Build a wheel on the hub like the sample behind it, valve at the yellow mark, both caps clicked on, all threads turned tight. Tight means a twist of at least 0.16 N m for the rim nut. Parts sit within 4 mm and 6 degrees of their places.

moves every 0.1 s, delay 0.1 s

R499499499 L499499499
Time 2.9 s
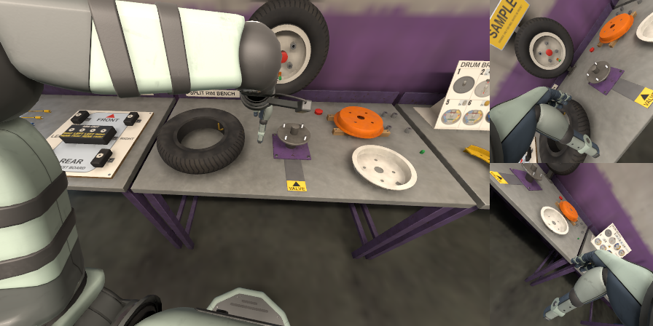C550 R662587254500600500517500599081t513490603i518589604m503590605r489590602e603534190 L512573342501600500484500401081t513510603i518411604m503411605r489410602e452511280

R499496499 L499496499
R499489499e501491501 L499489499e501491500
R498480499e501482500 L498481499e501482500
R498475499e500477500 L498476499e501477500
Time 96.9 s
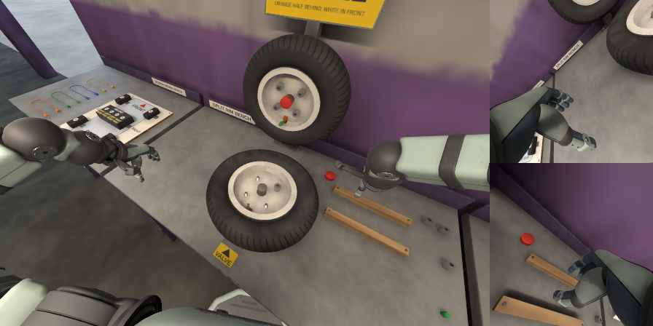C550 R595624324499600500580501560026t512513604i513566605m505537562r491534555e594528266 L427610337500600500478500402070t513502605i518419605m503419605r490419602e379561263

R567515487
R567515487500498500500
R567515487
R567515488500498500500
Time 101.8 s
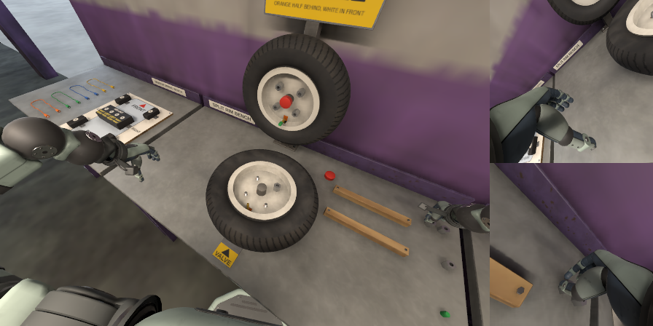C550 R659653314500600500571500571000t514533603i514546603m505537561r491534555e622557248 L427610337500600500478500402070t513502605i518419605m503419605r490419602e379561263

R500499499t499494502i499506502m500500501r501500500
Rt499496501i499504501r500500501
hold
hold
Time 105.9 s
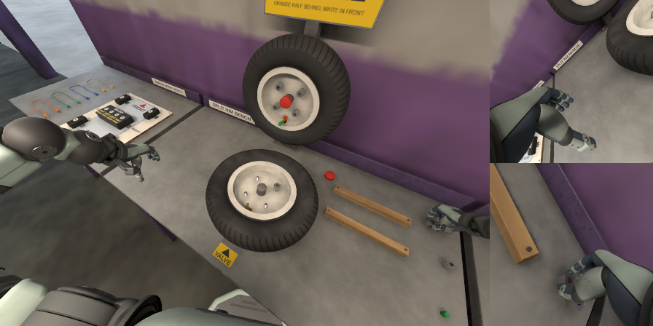C550 R661654311500600500530500595008t513525604i513554605m506537561r491534554e624561242 L427610337500600500478500402070t513502605i518419605m503419605r490419602e379561263

R459469503500492500500t502523491r500500498e496474485
R444473504500489500500m500500497r500500498e493472489
R439476505500488500500r500500498e491473495
R436478506500488500500e490475498
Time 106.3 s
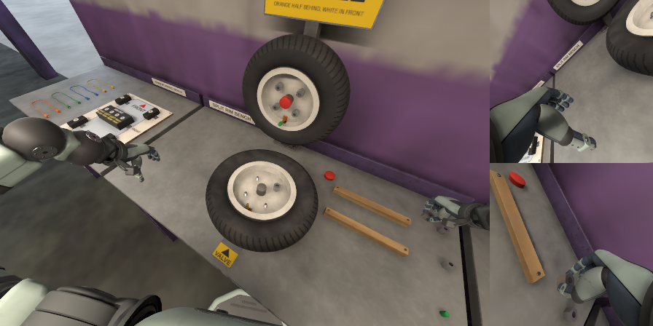C550 R647642313500600500520500598007t513526604i513554604m506537558r491534552e622551236 L427610338500600500478500402070t513502605i518419605m503419605r490419602e379561263

R436478507499487500500m500500498r500501498e489477502
R436479506499487500500
R436478507500487500500
R436478507500487500500m500500498r500501498
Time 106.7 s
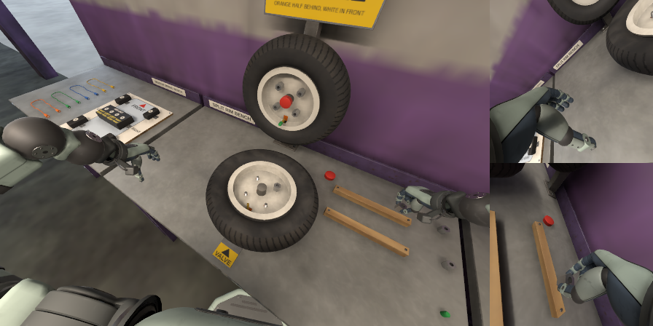C550 R620633316501600500502500600007t513526604i513554604m506537555r491534549e618540236 L427610338500600500478500402070t513502605i518419605m503419605r490419602e379561263

R436479506500487501500
R435481506500487501500e484483516
R436483507500488501500e482484520
R434484507500487500500e478484525
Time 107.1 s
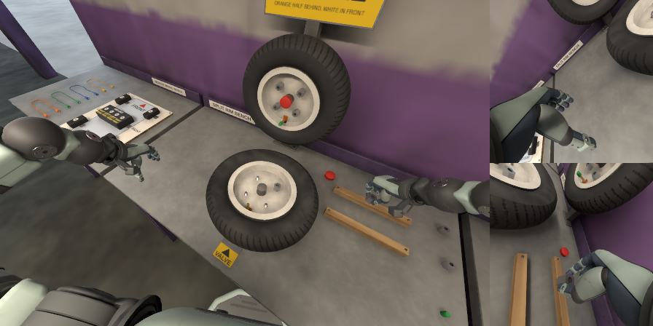C550 R590623320501600500481500598007t513526604i513554604m506537553r491535548e609530243 L427610338500600500478500402070t513502605i518419605m503419605r490419602e379561263

R433487507500487500500e474484527
R434490507500487501500
R434492507500487501500
R433494507500486501500
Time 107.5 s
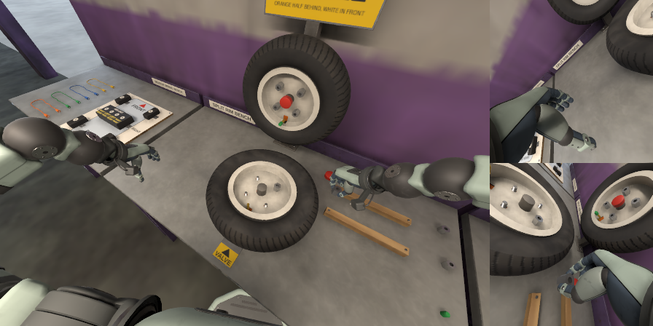C550 R563618323501600500463500593007t513526604i513554604m506537553r491535548e597523255 L427610337500600500478500402070t513502605i518419605m503419605r490419602e379561263

R433497506500486500500
R433499506500486501500
R433500507500487501500
R433500507500487501500
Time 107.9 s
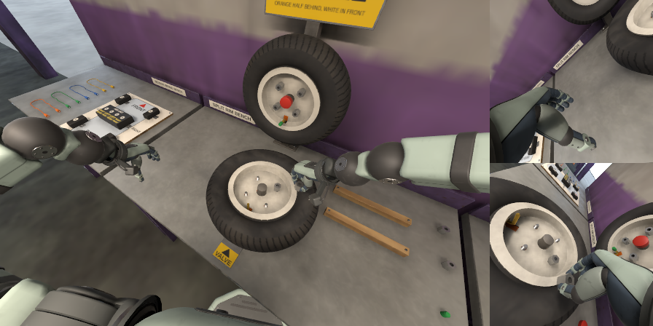C550 R538617326501600500447501585007t513526604i513554604m506537553r491535548e585521265 L427610337500600500478500402070t513502605i518419605m503419605r490419602e379561263

R435500506500487500500
R439500505501487501500
R447502504501489501500
R467510502500493501500
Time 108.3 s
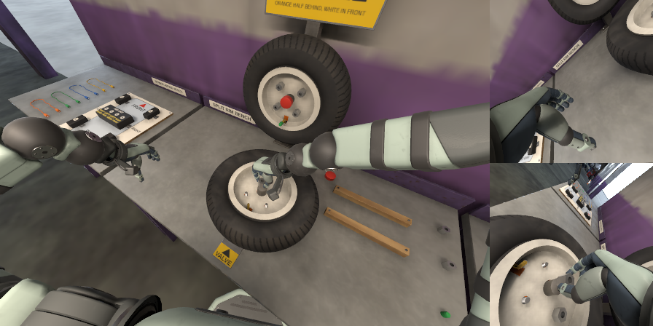C550 R508618329500600500431500572007t513526604i513554604m506537553r491535548e564524277 L427610337500600500478500402070t513502605i518419605m503419605r490419602e380561263

R487516500
R500512500
R502504499501500500500
hold
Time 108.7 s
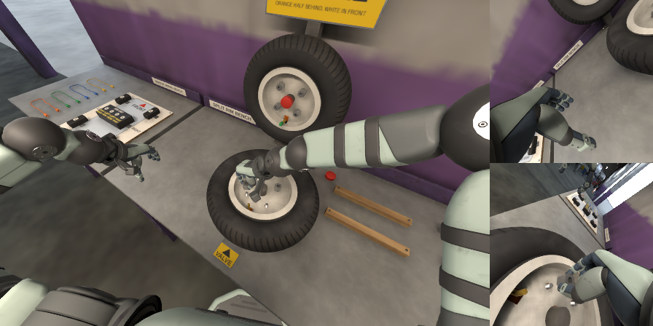C550 R502623330500600499428500569007t513526604i513554604m506537553r491535548e561527280 L427610337500600500478500402070t513502605i518419605m503419605r490419602e380561263

hold
hold
hold
hold
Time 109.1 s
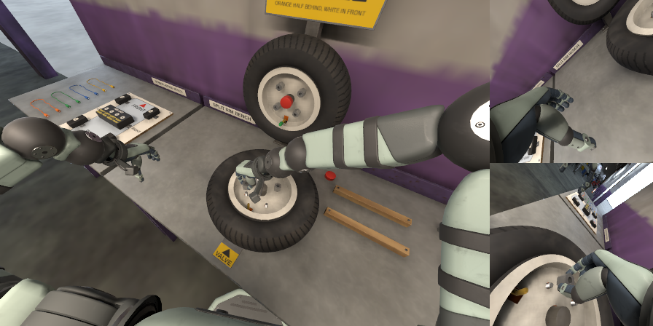C550 R502622330500600500428500569007t513526604i513554604m506537553r491535548e561527280 L427610337500600500478500402070t513502605i518419605m503419605r490419602e380561263

hold
hold
R502500498
R503500498
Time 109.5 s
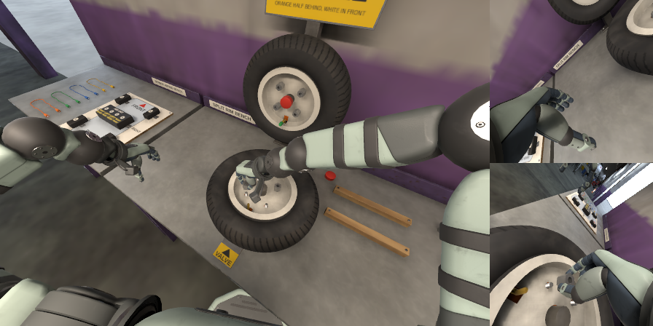C550 R502623330500600500428500569007t513526604i513554604m506537553r491535548e561527280 L427610337500600500478500402070t513502605i518419605m503419605r490419602e379561263

hold
hold
hold
R500507497
R499516496
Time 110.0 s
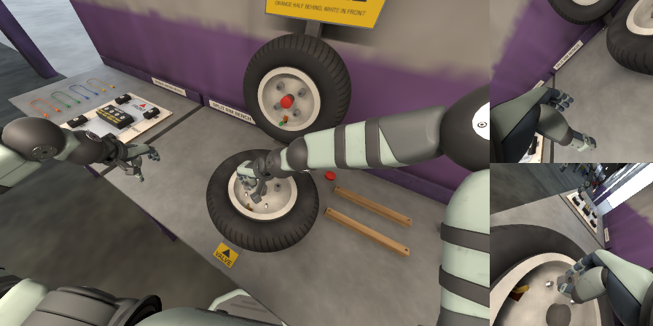C550 R502623330500600500428500569007t513526604i513554604m506537553r491535548e561527280 L427610337500600500478500402070t513502605i518419605m503419605r490419602e379561263

R499518496e499513511
R500514498
R501510499
R501508498
